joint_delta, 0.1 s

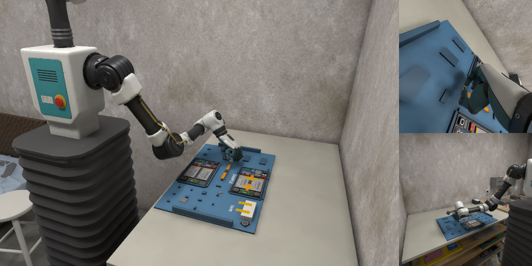R joints 11 25 79 -14 -97 78, 370 -514 23, -21 0 -98, 1 -100 0, 4, tips 18 33 107, 18 59 108, 7 44 68, -9 40 61, -21 40 55. Torso joints 458. Base. Camera -761 -780 682, 86 32 -40, 36 -93 0

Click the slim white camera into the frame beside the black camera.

R475498562500459500496t501508496i502491496m500500497r499501498l500501498 B500500500
